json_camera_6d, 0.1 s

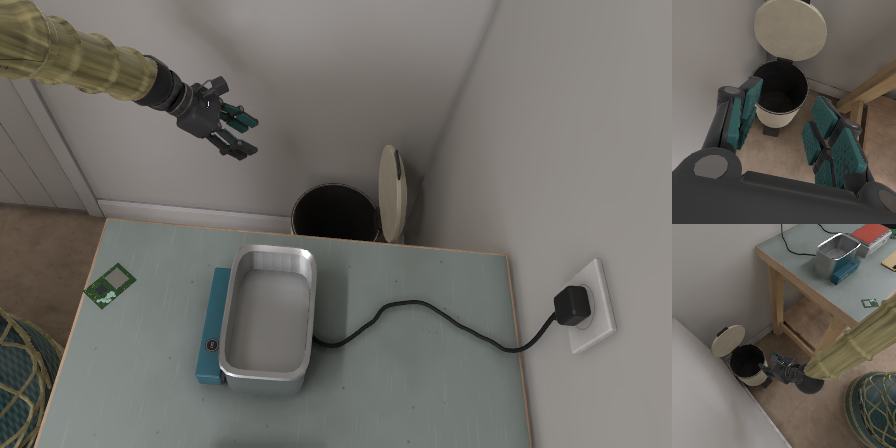R -190 -179 1092, 61 31 73, 4 91 -42, 56. Camera 1589, 10 -50 -86
{"arm": {"position": [-0.190, -0.179, 1.092], "rotation": [0.790, -0.281, -0.545, 0.035, 0.908, -0.417], "gripper": 0.056}}

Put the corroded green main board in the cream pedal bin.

{"arm": {"position": [-0.231, -0.185, 1.056], "rotation": [0.801, -0.257, -0.541, -0.008, 0.899, -0.438], "gripper": 0.075}}
